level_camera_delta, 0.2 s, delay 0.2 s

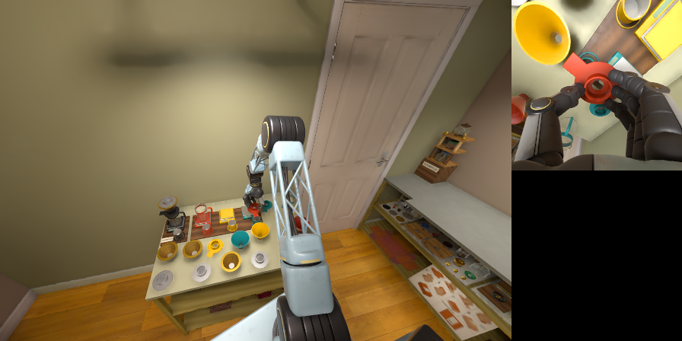R -6 841 795, 0 100 0, -76 0 65, 46, tips 0 -33 176, 30 28 178, 0 36 179, -30 27 178. Base. Camera 1000, 0 58 82, 100 0 0

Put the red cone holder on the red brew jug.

R425488500500537500485t500506498i500499500m500489498r500500500 B500500500
